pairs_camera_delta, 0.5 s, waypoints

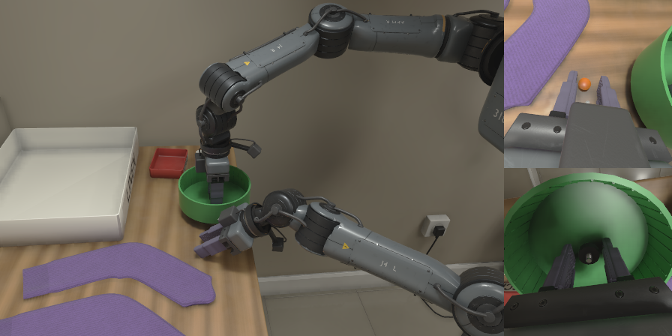R -89 66 987, -6 83 55, 19 55 -81, 40. L -101 163 880, -79 42 45, 17 -55 82, 31. Base. Camera 649, 5 -83 -56

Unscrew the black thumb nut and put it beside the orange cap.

R: position x=+0 y=+2 z=-1 grip=-40 | L: position x=-1 y=+5 z=-2 rotation rx=-0.2 ry=+0.0 rz=-0.3 grip=+1 | base forward=+0 left=+0 turn_left=+0.0
